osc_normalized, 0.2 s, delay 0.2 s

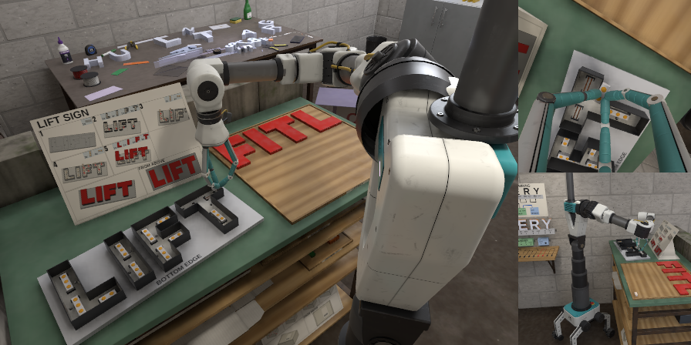R 429 -339 939, 0 1 -100, -77 64 1, 4, tips 0 -13 198, 5 4 197, -5 4 197. Base. Camera 98 352 1549, 23 -76 -60, -96 -27 -3

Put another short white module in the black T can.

[0.115, 0.096, -0.001, 0.011, 0.003, 0.042, 1.00, 0.000, 0.000, 0.000, 0.000, 0.000, 0.000, 0.000, 0.000, 0.000, 0.000, 0.000, 0.000]
